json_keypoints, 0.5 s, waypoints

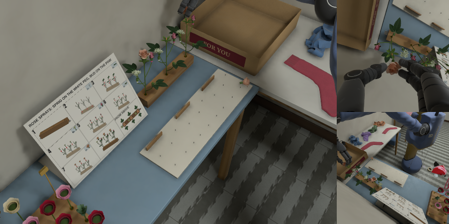R 231 -1192 298, 32 -15 -93, 61 79 9, 28, tips 0 -26 176, 15 24 178, -15 25 178. Base. Camera 730 -60 1183, -22 -58 -78, -94 35 0
{"arm": {"points": [192.4, -1174.5, 410.1, 216.7, -1211.2, 295.9, 245.9, -1173.1, 300.0], "thumb": [0.0, -26.1, 176.0], "index": [15.2, 23.9, 178.0], "middle": [-15.2, 25.1, 177.8]}, "base": [0.0, 0.0, 0.000]}

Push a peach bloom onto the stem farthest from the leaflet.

{"arm": {"points": [187.6, -1170.3, 409.4, 213.3, -1206.9, 295.8, 240.4, -1171.5, 299.4], "thumb": [0.0, -24.3, 175.5], "index": [15.2, 22.3, 177.2], "middle": [-15.2, 23.2, 177.2]}, "base": [-0.1, 0.0, 0.000]}
